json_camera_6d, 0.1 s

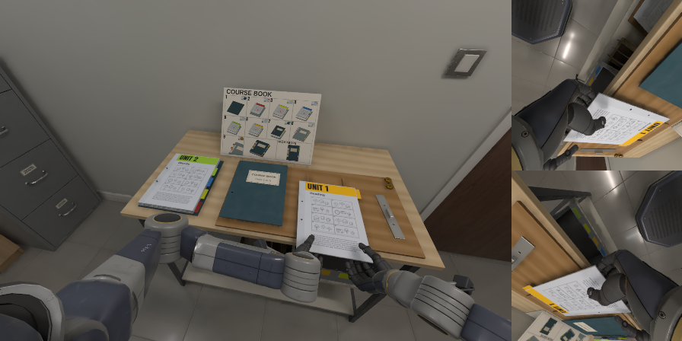R 296 232 577, -15 -44 89, 4 89 45, 26, tips 15 26 124, 21 67 126, 4 67 125, -12 68 121, -28 70 110. L 156 213 598, 50 -35 79, 14 -87 -47, 26, tips 15 -27 124, 21 -68 125, 4 -67 125, -13 -68 122, -28 -70 110. Base. Camera 595, 0 -75 -66
{"right": {"position": [0.296, 0.232, 0.577], "rotation": [0.988, -0.104, 0.113, 0.043, 0.892, 0.450], "gripper": 0.026, "thumb": [0.015, 0.026, 0.124], "index": [0.021, 0.067, 0.126], "middle": [0.004, 0.067, 0.125], "ring": [-0.012, 0.068, 0.121], "little": [-0.028, 0.070, 0.110]}, "left": {"position": [0.156, 0.213, 0.598], "rotation": [-0.855, -0.346, 0.388, 0.138, -0.870, -0.472], "gripper": 0.026, "thumb": [0.015, -0.027, 0.124], "index": [0.021, -0.068, 0.125], "middle": [0.004, -0.067, 0.125], "ring": [-0.013, -0.068, 0.122], "little": [-0.028, -0.070, 0.110]}, "base": [0.000, 0.000, 0.000]}

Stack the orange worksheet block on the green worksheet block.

{"right": {"position": [0.296, 0.230, 0.575], "rotation": [0.988, -0.104, 0.112, 0.042, 0.891, 0.451], "gripper": 0.026, "thumb": [0.015, 0.026, 0.124], "index": [0.021, 0.067, 0.126], "middle": [0.004, 0.067, 0.125], "ring": [-0.013, 0.068, 0.121], "little": [-0.027, 0.071, 0.110]}, "left": {"position": [0.156, 0.211, 0.596], "rotation": [-0.855, -0.345, 0.387, 0.137, -0.871, -0.473], "gripper": 0.025, "thumb": [0.015, -0.027, 0.124], "index": [0.021, -0.068, 0.125], "middle": [0.004, -0.067, 0.125], "ring": [-0.013, -0.068, 0.122], "little": [-0.028, -0.070, 0.110]}, "base": [0.000, 0.000, 0.000]}
